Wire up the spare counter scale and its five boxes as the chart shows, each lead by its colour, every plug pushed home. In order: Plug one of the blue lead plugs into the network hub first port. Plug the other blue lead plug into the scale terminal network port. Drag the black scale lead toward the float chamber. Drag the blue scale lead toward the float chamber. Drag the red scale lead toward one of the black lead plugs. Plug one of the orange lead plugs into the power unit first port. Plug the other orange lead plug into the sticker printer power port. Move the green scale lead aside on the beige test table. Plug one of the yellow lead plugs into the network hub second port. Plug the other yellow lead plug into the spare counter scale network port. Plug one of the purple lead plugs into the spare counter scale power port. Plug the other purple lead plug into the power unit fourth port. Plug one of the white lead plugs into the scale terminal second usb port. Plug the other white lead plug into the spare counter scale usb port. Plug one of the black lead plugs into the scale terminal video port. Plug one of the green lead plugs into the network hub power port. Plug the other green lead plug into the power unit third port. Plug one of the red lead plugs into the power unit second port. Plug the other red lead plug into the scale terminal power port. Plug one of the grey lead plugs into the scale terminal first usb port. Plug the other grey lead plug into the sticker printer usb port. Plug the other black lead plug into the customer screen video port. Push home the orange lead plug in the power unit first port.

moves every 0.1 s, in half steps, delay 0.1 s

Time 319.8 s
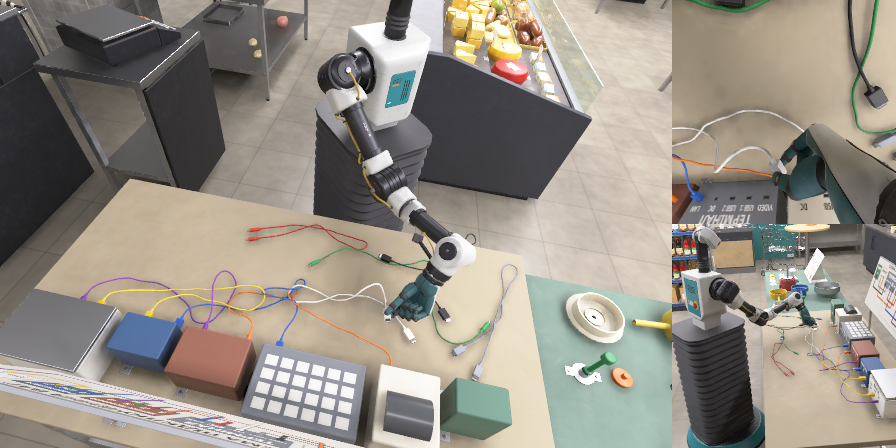C549 R550711360420527447531595501001t516536624i516558626m507545563r489543556l478542551e551682451

R491514489503502464500
R491516489501502464500
R491518489501500466500
R491518491500500470500
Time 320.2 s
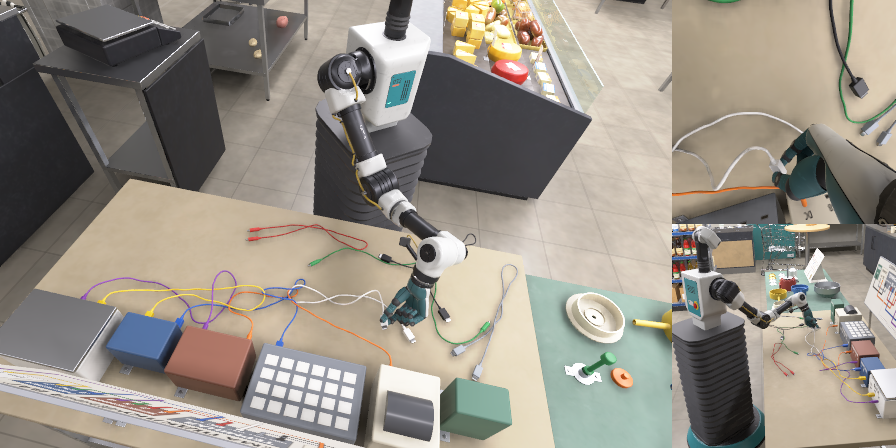C549 R549715357428547448554584502001t516536624i516558626m507545563r489543556l478542552e545685450

R493514493500500474500
R495516495501500480500
R498518498
R498518500
